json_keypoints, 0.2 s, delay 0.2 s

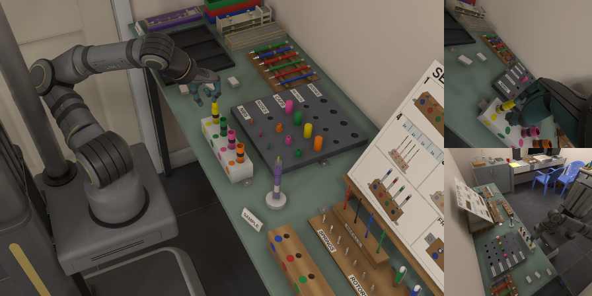R 337 90 104, 1 0 -100, 100 1 1, 12, tips 13 22 105, 12 56 105, 5 37 60. Base. Camera 57 -767 872, 24 65 -72, 92 -38 -4
{"arm": {"points": [335.9, 90.5, 223.5, 320.8, 90.2, 103.4, 352.9, 90.7, 103.7], "thumb": [13.0, 22.0, 104.7], "index": [12.4, 56.4, 105.0], "middle": [5.4, 37.1, 60.1]}, "base": [0.0, 0.0, 0.000]}

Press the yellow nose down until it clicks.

{"arm": {"points": [336.8, 90.2, 209.6, 320.6, 90.1, 89.6, 352.9, 90.5, 89.6], "thumb": [13.2, 21.7, 104.3], "index": [12.5, 56.9, 105.4], "middle": [5.4, 37.1, 61.5]}, "base": [0.0, 0.1, 0.000]}
